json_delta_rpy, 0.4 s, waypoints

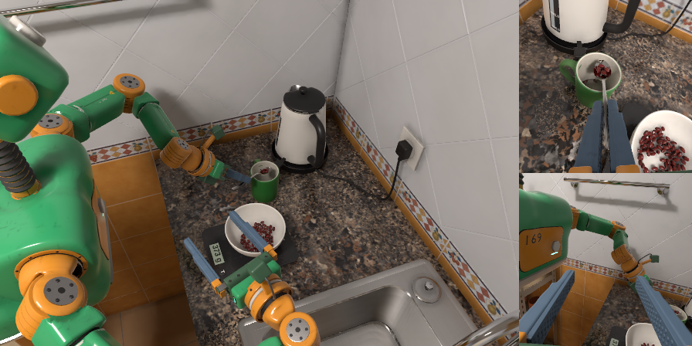R 317 -104 324, -30 95 -7, 95 30 3, 80. L 453 171 122, 69 9 -72, 39 -88 28, 6. Camera 268 -499 895, 22 64 -74, 94 -33 -1

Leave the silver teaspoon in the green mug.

{"right": {"position": {"x": -0.3, "y": 0.2, "z": 0.1}, "rotation": {"roll": 0.0, "pitch": -0.1, "yaw": 0.0}}, "left": {"position": {"x": 7.9, "y": -1.5, "z": 4.5}, "rotation": {"roll": -25.9, "pitch": 5.3, "yaw": 14.4}, "grip": 0.06}}
